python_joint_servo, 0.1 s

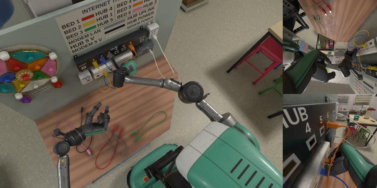R joints 112 -6 -100 47 -124 101 -31, 698 -29 227, 58 -3 -81, -1 -100 3, 10, tips 16 29 124, 15 65 125, 7 43 73, -10 40 65, -21 39 57. L joints 106 85 -84 109 -21 60 -32, 498 202 352, 52 -81 26, 38 49 78, 17, tips 15 -25 125, 15 -69 126, 6 -44 75, -10 -40 66, -22 -39 60. Torso joints 191. Base. Camera 237 261 1099, 28 -29 -92, -55 -83 9
right.servo_j([1.948, -0.112, -1.752, 0.812, -2.167, 1.767, -0.536])
right.gripper.move(0.010)
right.move_thumb(0.016, 0.029, 0.124)
right.move_index(0.015, 0.065, 0.125)
right.move_middle(0.007, 0.043, 0.073)
right.move_ring(-0.010, 0.040, 0.065)
right.move_little(-0.021, 0.039, 0.057)
left.servo_j([1.857, 1.489, -1.469, 1.897, -0.361, 1.052, -0.560])
left.gripper.move(0.017)
left.move_thumb(0.015, -0.025, 0.125)
left.move_index(0.015, -0.069, 0.126)
left.move_middle(0.006, -0.044, 0.075)
left.move_ring(-0.010, -0.040, 0.066)
left.move_little(-0.022, -0.039, 0.060)
torso.move(0.191)
base.move(0.000, 0.000, 0.000)

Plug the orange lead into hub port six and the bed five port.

right.servo_j([1.949, -0.111, -1.752, 0.815, -2.165, 1.768, -0.535])
right.gripper.move(0.011)
right.move_thumb(0.016, 0.028, 0.125)
right.move_middle(0.006, 0.043, 0.075)
right.move_ring(-0.010, 0.040, 0.066)
right.move_little(-0.021, 0.039, 0.059)
left.servo_j([1.854, 1.491, -1.470, 1.899, -0.360, 1.052, -0.565])
left.move_thumb(0.015, -0.024, 0.125)
left.move_index(0.015, -0.070, 0.126)
